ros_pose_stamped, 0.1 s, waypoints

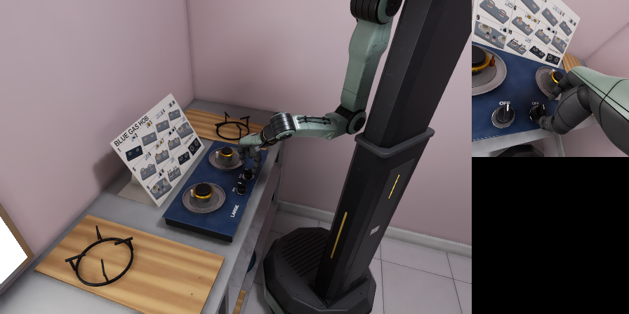R 199 347 129, 2 0 -100, 99 13 2, 25, tips 19 25 149, 20 87 150, 8 52 90, -13 48 80. Base. Camera -555 878 865, 67 -42 -61, -52 -85 1
pose: {position: {x: 0.1991, y: 0.3467, z: 0.1294}, orientation: {x: 0.659, y: 0.752, z: 0.007, w: 0.006}}
gripper: {position: 0.0255}
thumb: {thumb_x: 0.0195, thumb_y: 0.0252, thumb_z: 0.1486}
index: {index_x: 0.0197, index_y: 0.0871, index_z: 0.1503}
middle: {middle_x: 0.0080, middle_y: 0.0525, middle_z: 0.0895}
ring: {ring_x: -0.0133, ring_y: 0.0485, ring_z: 0.0796}
base: {forward: 0.0000, left: 0.0000, turn_left: 0.000}

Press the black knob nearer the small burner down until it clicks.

pose: {position: {x: 0.1936, y: 0.3454, z: 0.1294}, orientation: {x: 0.659, y: 0.752, z: 0.007, w: 0.006}}
gripper: {position: 0.0257}
thumb: {thumb_x: 0.0195, thumb_y: 0.0254, thumb_z: 0.1486}
index: {index_x: 0.0194, index_y: 0.0870, index_z: 0.1503}
middle: {middle_x: 0.0080, middle_y: 0.0529, middle_z: 0.0891}
ring: {ring_x: -0.0133, ring_y: 0.0485, ring_z: 0.0797}
base: {forward: 0.0002, left: 0.0000, turn_left: 0.001}
